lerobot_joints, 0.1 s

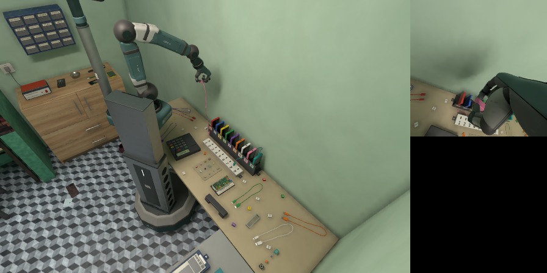R joints 41 -13 135 34 9, 335 -212 486, -10 21 -97, 65 -73 -23, 4, tips 19 33 106, 18 58 108, 7 46 63. Torso joints 806. Base. Camera -754 -691 1249, 64 26 -73, 39 -92 1
{"j1.pos": 41.1, "j2.pos": -13.3, "j3.pos": 135.1, "j4.pos": 34.1, "j5.pos": 9.1, "grip.pos": 4, "thumb_x.pos": 19.4, "thumb_y.pos": 33.3, "thumb_z.pos": 106.3, "index_x.pos": 18.3, "index_y.pos": 58.4, "index_z.pos": 107.8, "middle_x.pos": 6.5, "middle_y.pos": 45.7, "middle_z.pos": 62.5, "t1.pos": 806.2, "forward.pos": 0.0, "left.pos": 0.0, "turn_left.pos": 0.0}

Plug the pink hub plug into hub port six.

{"j1.pos": 41.0, "j2.pos": -13.4, "j3.pos": 135.4, "j4.pos": 33.5, "j5.pos": 8.7, "grip.pos": 0, "thumb_x.pos": 20.1, "thumb_y.pos": 44.8, "thumb_z.pos": 101.6, "index_x.pos": 21.2, "index_y.pos": 46.5, "index_z.pos": 100.8, "middle_x.pos": 6.5, "middle_y.pos": 45.6, "middle_z.pos": 62.6, "t1.pos": 806.2, "forward.pos": 0.0, "left.pos": 0.0, "turn_left.pos": 0.0}
